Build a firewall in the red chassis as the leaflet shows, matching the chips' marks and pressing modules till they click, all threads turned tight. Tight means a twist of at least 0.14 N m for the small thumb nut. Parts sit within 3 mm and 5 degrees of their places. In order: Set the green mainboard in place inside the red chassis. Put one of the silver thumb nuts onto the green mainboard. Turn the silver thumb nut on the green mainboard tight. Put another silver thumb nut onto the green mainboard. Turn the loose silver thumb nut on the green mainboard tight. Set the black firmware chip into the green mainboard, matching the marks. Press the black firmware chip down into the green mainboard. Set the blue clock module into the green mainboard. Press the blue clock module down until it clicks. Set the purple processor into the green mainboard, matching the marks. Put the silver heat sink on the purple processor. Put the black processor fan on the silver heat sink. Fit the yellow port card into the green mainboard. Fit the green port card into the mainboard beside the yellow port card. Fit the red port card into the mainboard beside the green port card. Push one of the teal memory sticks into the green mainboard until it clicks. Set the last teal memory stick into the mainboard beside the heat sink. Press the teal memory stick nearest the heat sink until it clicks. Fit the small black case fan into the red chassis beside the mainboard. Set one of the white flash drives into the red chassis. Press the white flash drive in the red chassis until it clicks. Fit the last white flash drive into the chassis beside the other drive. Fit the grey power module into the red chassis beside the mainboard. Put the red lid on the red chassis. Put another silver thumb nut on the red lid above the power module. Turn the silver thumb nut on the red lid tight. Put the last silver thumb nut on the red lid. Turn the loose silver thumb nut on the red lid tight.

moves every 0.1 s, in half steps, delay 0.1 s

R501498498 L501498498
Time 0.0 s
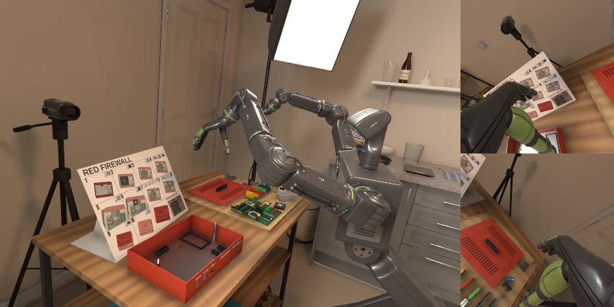C515 R542560612499600499404500528096t515488623i521606624m504606625r487607622l472604602e640528606 L492563505500600500596500471096t515512623i521394624m504394625r487393622l472396602e539554436

R501494498 L501494498
R501484498e498488500 L501486498e500488500
R501472498e500474500 L501472498e500474498
R501460498e500462500 L501460498e500464500
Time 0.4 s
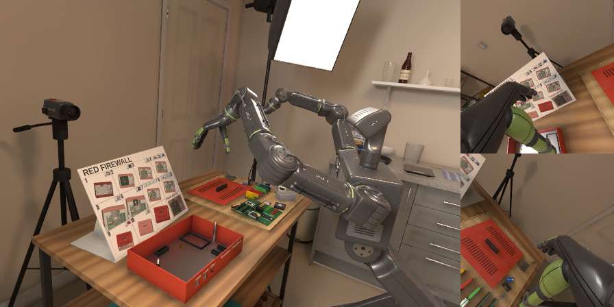C515 R542557612499600499404500528096t515488623i521606624m504606625r487607622l472604602e640526606 L492560505500600500596500471096t515512623i521394624m504394625r487393622l472396602e540551437

R503452497e498458499 L501452498e500458502
R501444496e497456497 L503446497e501454504
R501450496e498456499 L503452497e500456502
R501454498e498456499 L501454498e500458500
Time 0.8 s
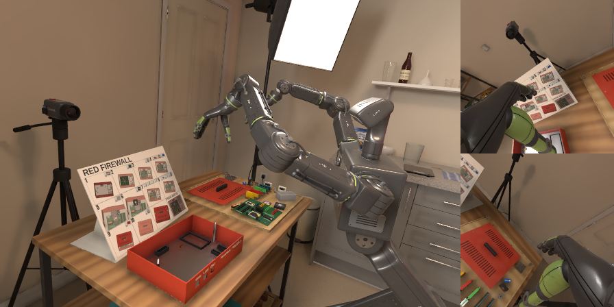C515 R542546612499600499404500529096t515488623i521606624m504606625r487607622l472604602e639516606 L492549505500600500596500471096t515512623i521394624m504394625r487393622l472396602e540541437

R501454498e500458500 L501456496e500458500
R501454498e500458500 L501456496e500458500
R503456497e500458500 L501456498e500458500
R503456497e500458500 L501456498e500458500
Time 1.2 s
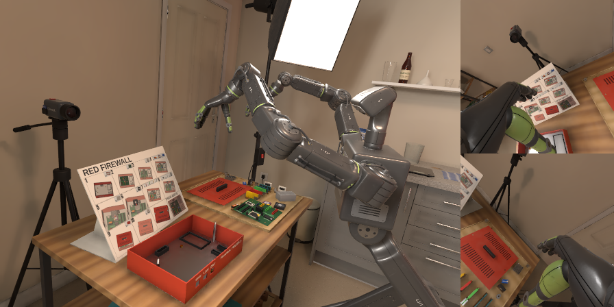C515 R542537612499600499404500528096t515488623i521606624m504606625r487607622l472604602e640507606 L492540505500600500596500471096t515512623i521394624m504394625r487393622l472396602e540532437

R501456498e498458500 L503458497e500460500
R501456498e498458500 L503456497e500460500
R501456496e498458500 L501456498e500458500
R503454495e498458500 L501456498e500458500
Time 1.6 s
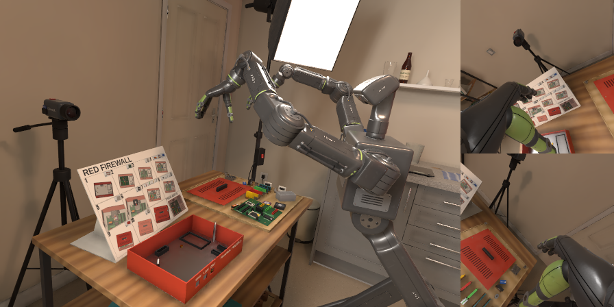C515 R542528612499600499404500528096t515488623i521606624m504606625r487607622l472604602e640498606 L492531505500600500596500471096t515512623i521394624m504394625r487393622l472396602e540522437

R503454497e498458499 L501456496e500460500
R501448496e500458498 L503458495e500462500
R504456491e500460500 L504466491e498466499
R502476493e499472504 L502480493e497476497
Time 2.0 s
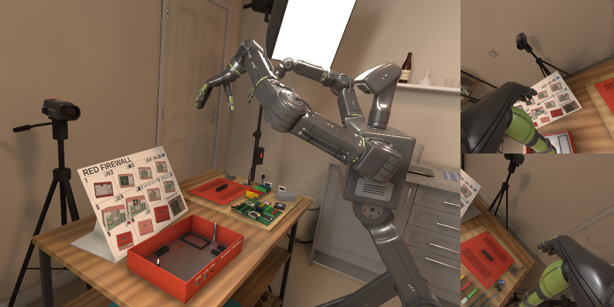C515 R542520612500600499404500528096t515488623i521606624m504606625r487607622l472604602e640489606 L492522505500600500596500471096t515512623i521394624m504394625r487393622l472396602e540514436

hold
hold
hold
hold
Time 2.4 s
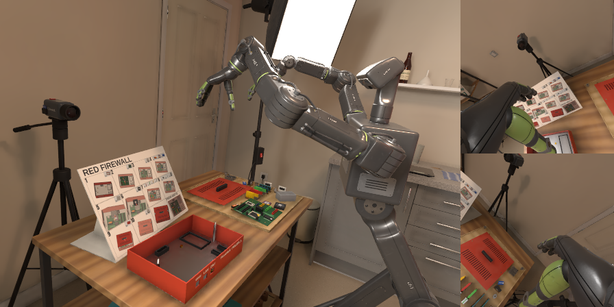C515 R542519612499600499404499528096t515488623i521606624m504606625r487607622l472604602e640487606 L492522505500600500596500471096t515512623i521394624m504394625r487393622l472396602e539513436

hold
E496500
R500498500 E480501
L502496500 E451502
E418503
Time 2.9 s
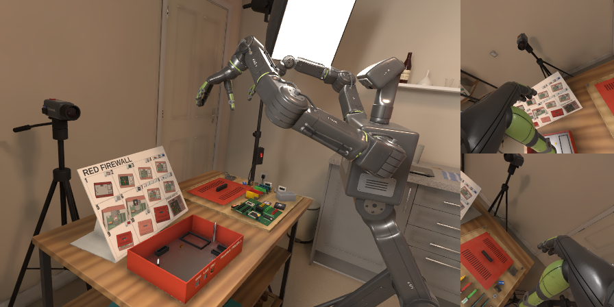C515 R542519612499600499404500528096t515488623i521606624m504606625r487607622l472604602e640487606 L492522505500600500596500471096t515512623i521394624m504394625r487393622l472396602e540513436

E387504
E367505
E357506
E361506
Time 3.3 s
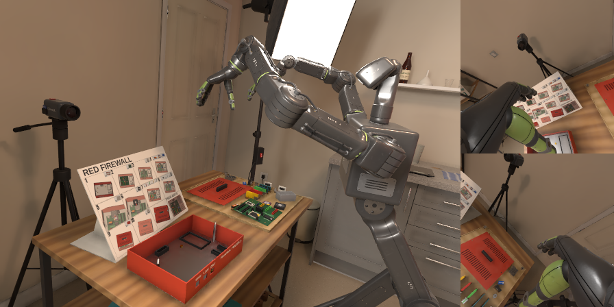C515 R542519612500600499404500528096t515488623i521606624m504606625r487607622l472604602e640487606 L492522505500600500596500471096t515512623i521394624m504394625r487393622l472396602e540513436

E377505
E405503
E440502
hold
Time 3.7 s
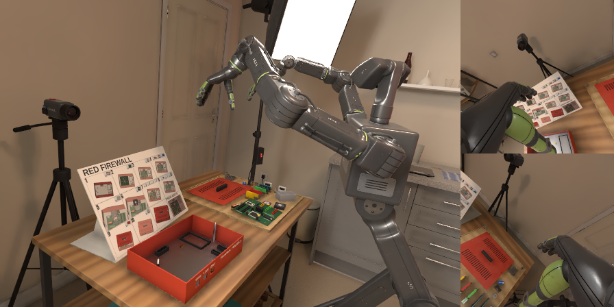C515 R542519612500600499404500528096t515488623i521606624m504606625r487607622l472604602e640487606 L492522505500600500596500471096t515512623i521394624m504394625r487393622l472396602e540513436

hold
hold
hold
hold
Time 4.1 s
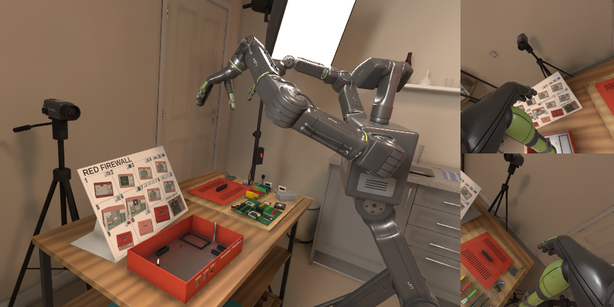C515 R542519612500600499404500528096t515488623i521606624m504606625r487607622l472604602e640487606 L492522505500600500596500471096t515512623i521394624m504394625r487393622l472396602e540513436

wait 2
B502505506
B506514517
B510526532
B513537546
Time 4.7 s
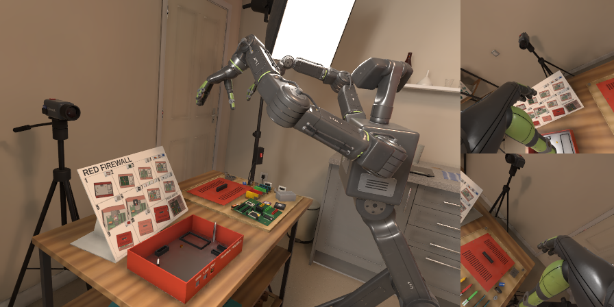C515 R537519608499600498403499525096t515488623i521606624m504606625r487607622l472604602e630487601 L490521499499600499597501474096t515512623i521394624m504394625r487393622l472396602e539513426

B516547557
B519554565
B520558570
B520560573
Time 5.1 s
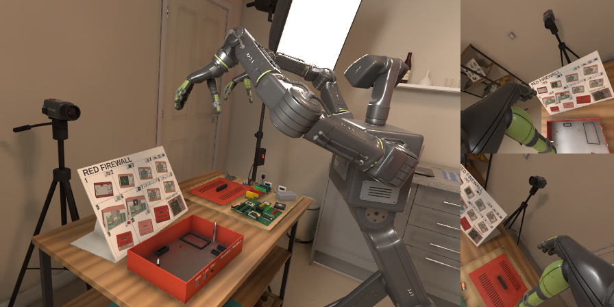C515 R504519566500600499400500508096t515488623i521606624m504606625r487607622l472604602e597487577 L477522451500600500600500492096t515512623i521394624m504394625r487393622l472396602e540513388

B519559572
B518555568
B517550561
B515542551
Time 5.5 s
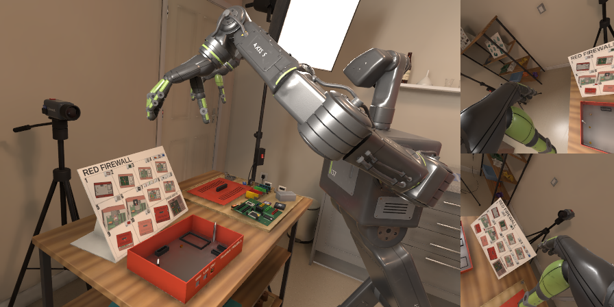C515 R478518514500600499401500486096t515488623i521606624m504606625r487607622l472604602e567487547 L476522396500600500599500513096t515512623i521394624m504394625r487393622l472396602e550512349

B512532539
B508521526
B503509511
hold
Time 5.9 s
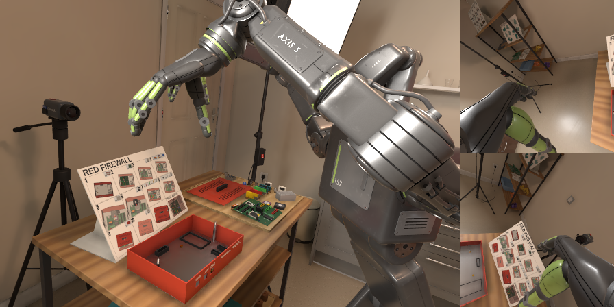C515 R469518485500600500403500476096t515488623i521606624m504606625r487607622l472604602e557487532 L479522368500600501597500524096t515512623i521394624m504394625r487393622l472396602e556512334

hold
hold
hold
hold
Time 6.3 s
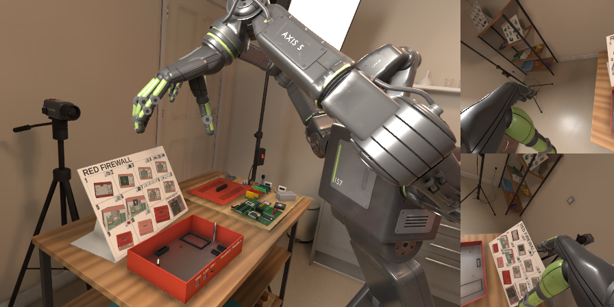C515 R469519489500600499403500476096t515488623i521606624m504606625r487607622l472604602e557487532 L480521371500600499597500523096t515512623i521394624m504394625r487393622l472396602e556512335

hold
hold
hold
hold
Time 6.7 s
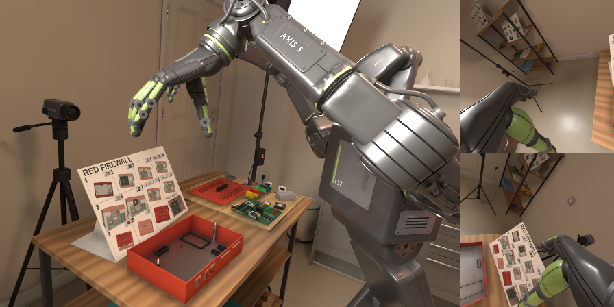C515 R469519487500600499403500476096t515488623i521606624m504606625r487607622l472604602e557487532 L479522369500600500597500524096t515512623i521394624m504394625r487393622l472396602e556512334

L503498500
R504498498
R506500503504496498500
R513504512510492498500
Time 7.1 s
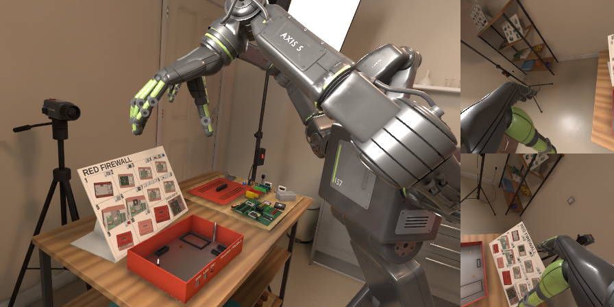C515 R469519488500600499403500476096t515488623i521606624m504606625r487607622l472604602e557487532 L479522370500600500597500524096t515512623i521394624m504394625r487393622l472396602e556513334

R518510522514490497500e510496501
R524514533518486495500e516492501
R530516539522482494500e516494504
R536518547525478491500e519496506
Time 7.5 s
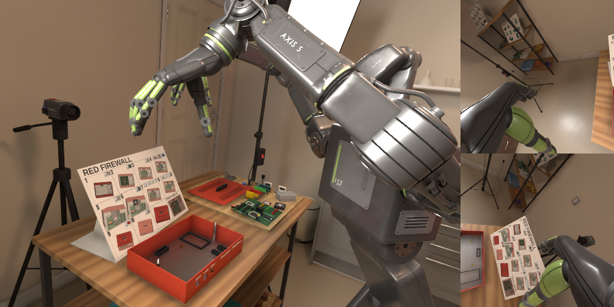C515 R473522494503599511406506467096t515488623i521606624m504606625r487607622l472604602e560487534 L479522370500600500597500524096t515512623i521394624m504394625r487393622l472396602e556513334

R540522554528474488500e520496508
R546524559529470486500e524496509
R553526563530466482500e529496510
R559528569529462478500e529498510
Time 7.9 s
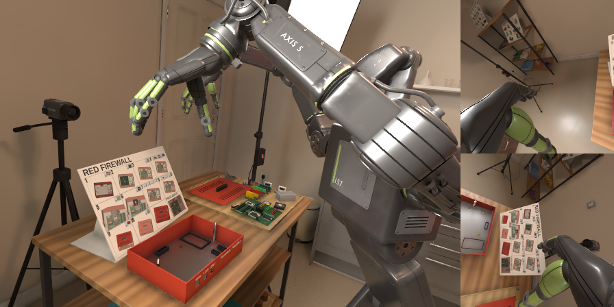C515 R482527508507594533416523452096t515488623i521606624m504606625r487607622l472604602e566486536 L479522370500600500597500524096t515512623i521394624m504394625r487393622l472396602e556513334

R563528570527458476500e532500513
R569530570525454474500e534502513
R572532567520452472500e534502513
R576532565516448468500e536504514
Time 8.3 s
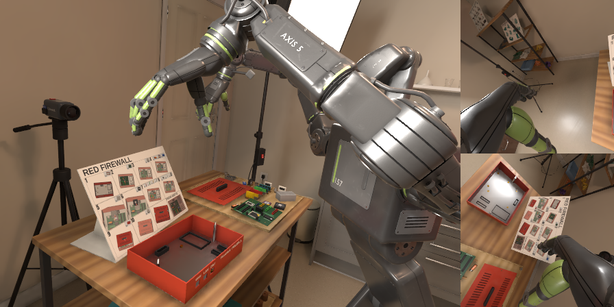C515 R495534524509584553441547435096t515488623i521606624m504606625r487607622l472604602e575487540 L479522370500600500597500524096t515512623i521394624m504394625r487393622l472396602e556513334

R577534561510446469500e536506514
R577536555506444467500e536508514
R580536547500444467500e536510514
R578536540493444469500e535514516
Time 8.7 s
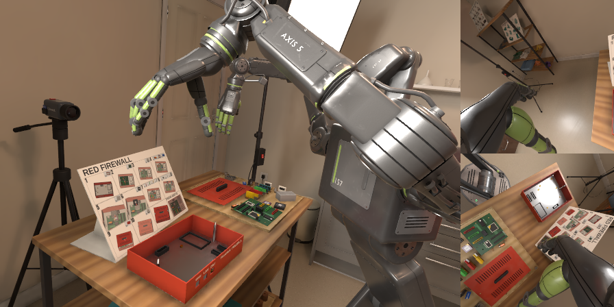C515 R511542537504579561484561422096t515488623i521606624m504606625r487607622l472604602e583489543 L479522370500600500597500524096t515512623i521394624m504394625r487393622l472396602e556513334

R576538533489442471500e535516516
R573538524483444474500e533516514
R570538516479446475500e530518514
R567536508477448478500e529518513
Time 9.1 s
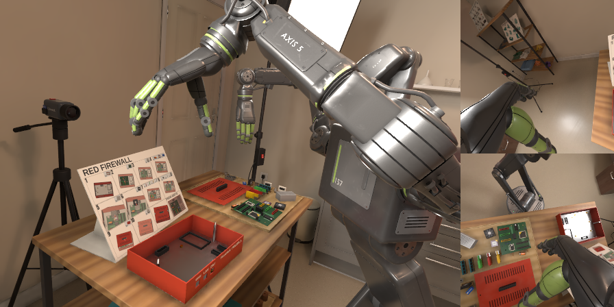C515 R527551544495585552530551420096t515488623i521606624m504606625r487607622l472604602e592493547 L479522370500600500597500524096t515512623i521394624m504394625r487393622l472396602e556513334

R562534503474450481500e524518512
R557532498472454483500e522518512
R552530494473458485500e519520512
R546524491473464488500e519518509
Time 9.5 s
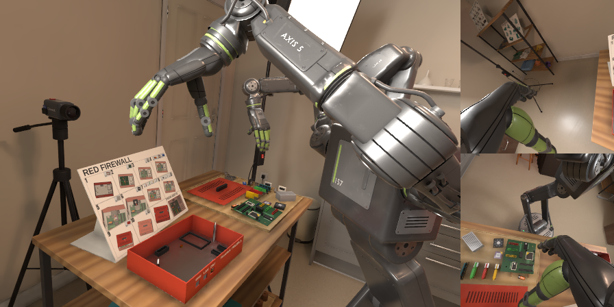C515 R539560544491594532564530429096t515488623i521606624m504606625r487607622l472604602e597497549 L480522370500600500597500524096t515512623i521394624m504394625r487393622l472396602e556513334

R539520490474468492500e513514507
R534516490479472494500e513512507
R528512491483478495500e509512505
R522508491486484495500e506510505
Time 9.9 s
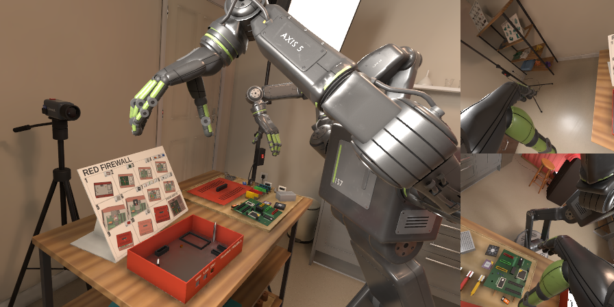C515 R547565541491599513581514442096t515488623i521606624m504606625r487607622l472604602e601500551 L479522370500600500597500524096t515512623i521394624m504394625r487393622l472396602e556513334

R515506492490490496500e504506504
R508502497496496499500
hold
hold
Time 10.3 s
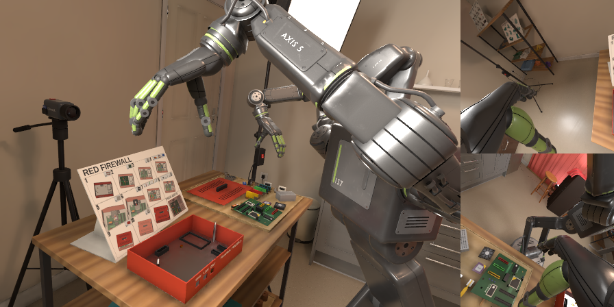C515 R549566540493600506584509447096t515488623i521606624m504606625r487607622l472604602e601501551 L479522370500600500597500524096t515512623i521394624m504394625r487393622l472396602e556513335

R503496497
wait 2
Ri498500500m500487500r500495501
Ri496500500m500461491r500472499l501485506
Ri495500500m501443468r501440477l505454502
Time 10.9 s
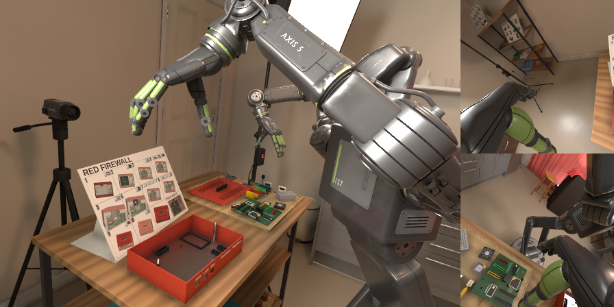C515 R549566540493600506584509447095t515488623i519606624m504591625r487598623l472602604e601501551 L479522370500600500597500524096t515512623i521394624m504394625r487393622l472396602e556513334

Rm502453453r502441452l507436478
Ri498500500m502476459r504465447l506452454
Rr502491466l504479458
Rl501499479
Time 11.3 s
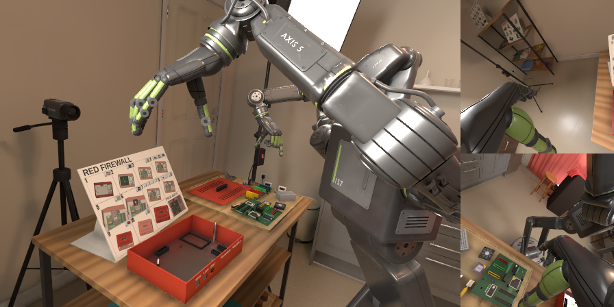C515 R549566540493600506584509447072t515488623i516605624m506544576r490540569l478537567e601501551 L479522370500600500597500524096t515512623i521394624m504394625r487393622l472396602e556513334

Rr500500498l500502494
R503506497499500501500t500509501i499491501r500500499l501501496
R500526492t500512501i499489501
R498552490499498501500t500513501i500487501
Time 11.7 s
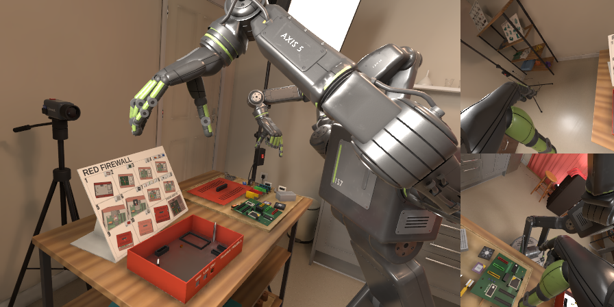C515 R549569539492600506584510447060t515495624i515597625m506544575r490540567l479539560e601502552 L480522370500600500597500524096t515512623i521394624m504394625r487393622l472396602e556513334

R498578493t500512500i500487500
R500598494t500513500i500487500e471524517
R501610496t500513500i500488500e462528517
R503616497t500512500i500494500e458536518
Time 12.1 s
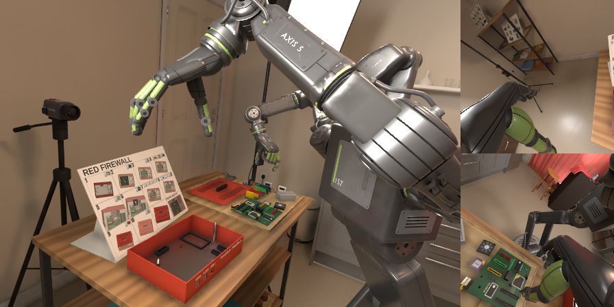C515 R548589538492600505585509447038t515510624i515582625m506544575r490540566l479539560e594507556 L479522370500600500597500524096t515512623i521394624m504394625r487393622l472396602e555513335

R503618497t500504500i500495500
R503610497t500502500i500496500
R504596496t500502500
R503580497t500502500i500497500m500500499
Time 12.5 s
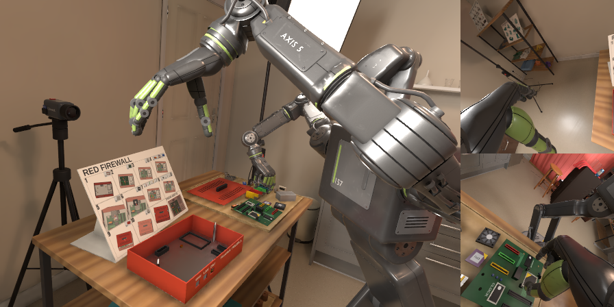C515 R548614538492600505584509447029t515516624i515576625m506544575r490540566l479539560e585518560 L479522370500600500597500524096t515512623i521394624m504394625r487393622l472396602e556513334

R504564498t501514498i502486498m500500497r500501498l500500498
R504546498t500503500i500497500m500500499r500501500l499500500
R503520497t500499500i500503500m500500501l500500501
R501502499r500500501l500500501
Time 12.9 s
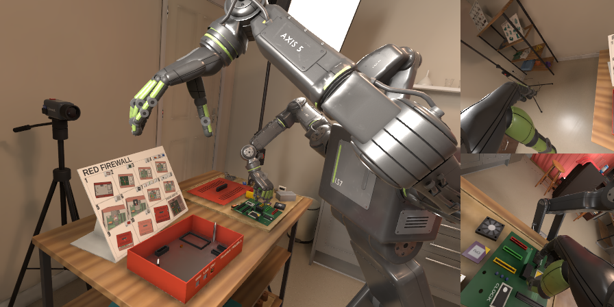C515 R548625538492600505584509447021t515522624i516571625m506544573r490541566l478539559e580523561 L479522370500600500597500524096t515512623i521394624m504394625r487393622l472396602e556513334

hold
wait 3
R503496497
hold
hold
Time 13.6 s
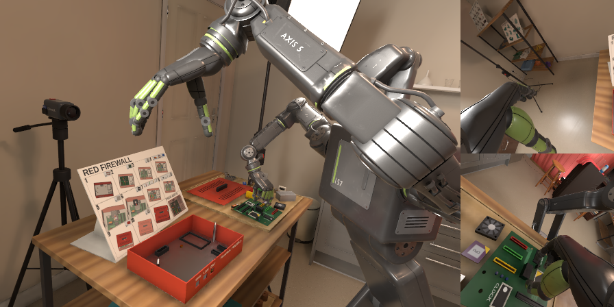C515 R548625538492600505584510447026t515518624i515576625m506544574r490540566l478539560e580523561 L479522370500600500597500524096t515512623i521394624m504394625r487393622l472396602e556513334

R501506501499500501500
R499518504
R500524503
R503526500
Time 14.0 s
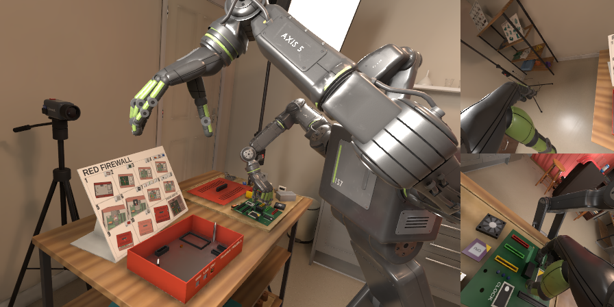C515 R548628538491600505584510447026t515518624i515576625m506544574r490540566l478539560e579525561 L479522370500600500597500524096t515512623i521394624m504394625r487393622l472396602e556513334

R501524499
R501518499
R503508497
hold
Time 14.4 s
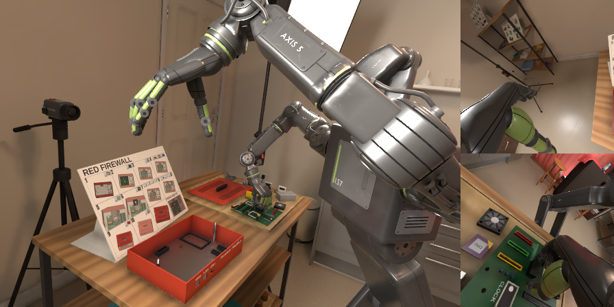C515 R548632538491600505584510447026t515518624i515576625m506544574r490540566l478539560e577528561 L479522370500600500597500524096t515512623i521394624m504394625r487393622l472396602e556513334

hold
hold
R503498500t500506500i500496500
hold
hold
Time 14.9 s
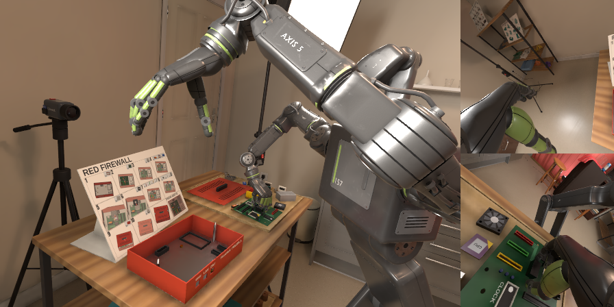C515 R548633538491600505584510447021t515522624i515573625m506544574r490540566l478539560e577528561 L479522370500600500597500524096t515512623i521394624m504394625r487393622l472396602e556513334

Rt500504500i500496500
Rt500503500
Rt500503500i500496500
Rt500498500i500496500
Rt500506499i500495499m500500499r500500499
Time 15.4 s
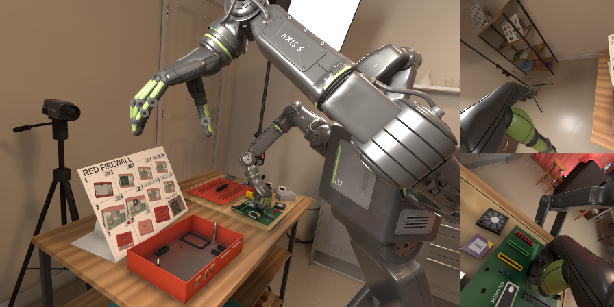C515 R548632538491600505584510447017t515524624i515569625m506544574r490540566l478539560e577528561 L479522370500600500597500524096t515512623i521394624m504394625r487393622l472396602e556513334

Rt501514497i501488497m500500497r500500497l501500497
Rt501521494i502482494
R501496499m500500497r500500497
R501492499t502520494i503481494m500500497r500500497l501501497
R503488497m500500497
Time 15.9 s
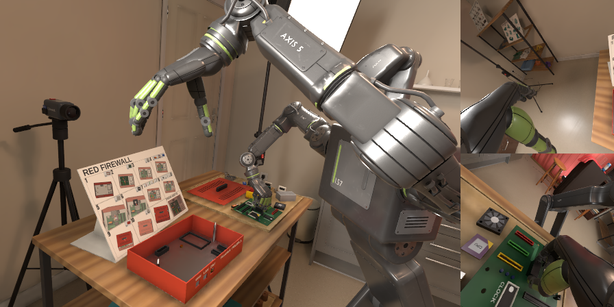C515 R548632538491600505584510447014t515527624i515568625m506544570r490540562l479539556e577528561 L479522370500600500597500524096t515512623i521394624m504394625r487393622l472396602e556513334

R503484497m500500497r500500497
R503474497m500500497r500500497l500500498
R503462500
R503456500m500500497r500501497l500500498
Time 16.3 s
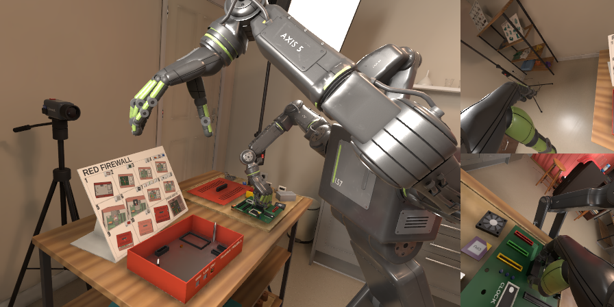C515 R548627538491600505584510447014t515527624i516568625m507544567r490540559l479540553e579525561 L479522370500600500597500524096t515512623i521394624m504394625r487393622l472396602e556513334

R501456499
R501466499m500500497l500501498
R501482499
R501494499m500501498r499501499
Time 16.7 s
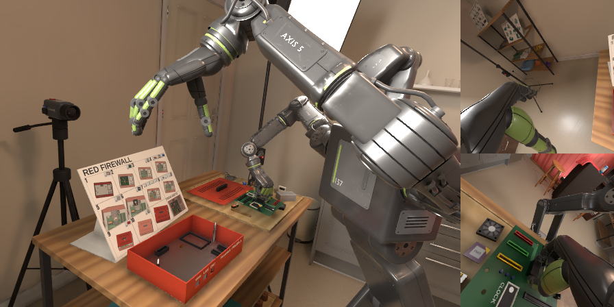C515 R548621538491600505584510447014t515527624i516568625m507544564r490541557l479541551e582521560 L480522370500600500597500524096t515512623i521394624m504394625r487393622l472396602e556513334

hold
hold
R500474494500502500500
R494450486500504500500
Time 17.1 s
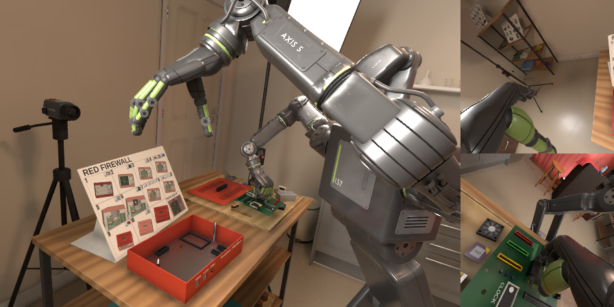C515 R548619538492600504584509447015t515527624i516568625m507545563r490542556l478541551e582520560 L479522370500600500597500524096t515512623i521394624m504394625r487393622l472396602e556513334

R479438464500510500500
R464442439499518499500
R450456418499524499500
R440472406499528499500
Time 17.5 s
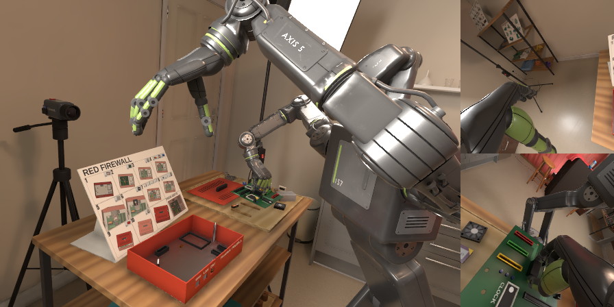C515 R540608526493600505577509437015t515527624i516568625m507545563r490542556l478541551e581522560 L480522370500600500597500524096t515512623i521394624m504394625r487393622l472396602e556513334

R437486400499528499500
R437494400499528499500
R436496399497530500500
R436496399497534500500
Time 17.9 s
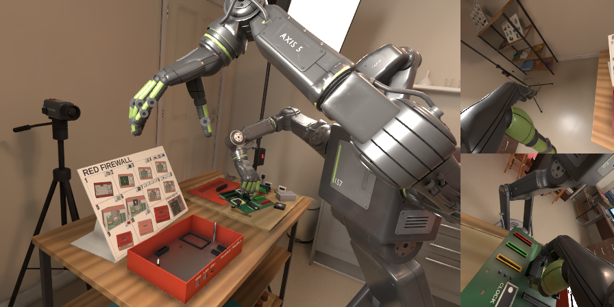C515 R526606505496600505562507422015t515527624i516568625m507545563r490542556l478541551e568539560 L479522370500600500597500524096t515512623i521394624m504394625r487393622l472396602e556513334

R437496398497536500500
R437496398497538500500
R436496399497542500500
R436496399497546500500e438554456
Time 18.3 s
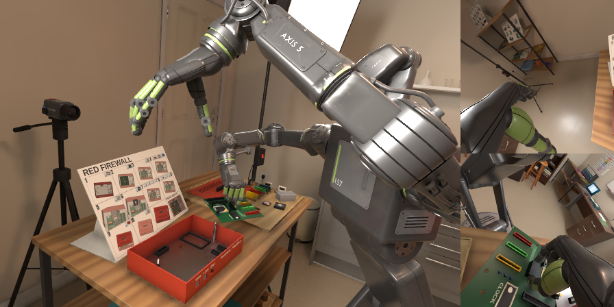C515 R511606483499600504538504407015t515527624i516568625m507545563r490542556l478541551e554557553 L479522370500600500597500524096t515512623i521394624m504394625r487393622l472396602e556513334

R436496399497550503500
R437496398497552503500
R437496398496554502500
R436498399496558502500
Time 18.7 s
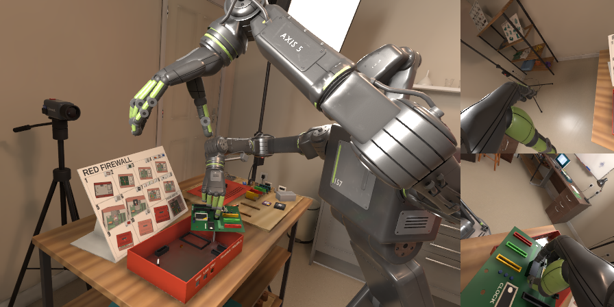C515 R497606461500600502500502400015t515527624i516568625m507545563r490542556l478541551e541566541 L479522370500600500597500524096t515512623i521394624m504394625r487393622l472396602e556513334

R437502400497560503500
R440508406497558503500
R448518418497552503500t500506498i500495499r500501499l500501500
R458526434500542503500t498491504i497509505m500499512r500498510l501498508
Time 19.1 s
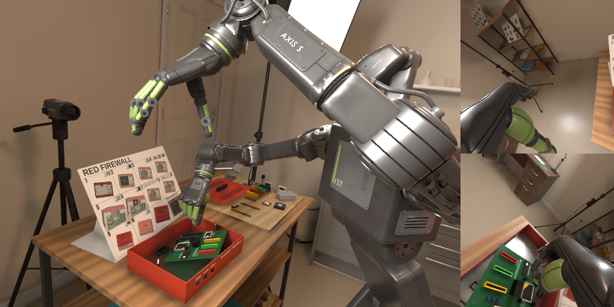C515 R484608441501600500459500409000t517542620i517553621m507545563r490542556l478541551e531573527 L479522370500600500597500524096t515512623i521394624m504394625r487393622l472396602e556513334

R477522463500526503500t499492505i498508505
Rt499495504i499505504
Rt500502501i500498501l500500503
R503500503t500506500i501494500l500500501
